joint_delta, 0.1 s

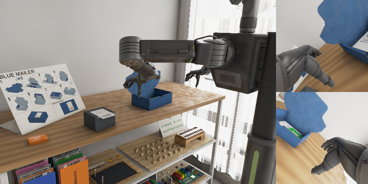R joints 55 71 -78 132 14 -56 75, 482 -222 142, 30 4 -95, 94 12 31, 69, tips 12 -2 105, 18 80 105, 3 80 105, -10 80 102, -22 78 90. L joints 95 59 -120 122 15 -57 97, 539 219 142, 31 0 -95, -95 0 -31, 81, tips 12 11 103, 17 -88 105, 3 -90 105, -10 -91 102, -24 -89 85. Torso joints 740. Base. Camera -423 985 487, 74 -61 -27, -63 -77 2

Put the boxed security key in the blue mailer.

R500500500500500500500499t500500500i500500500m500500500r500500500l499503498 Lt500500500i500498500m500500500r500501500l501500500 B500500501
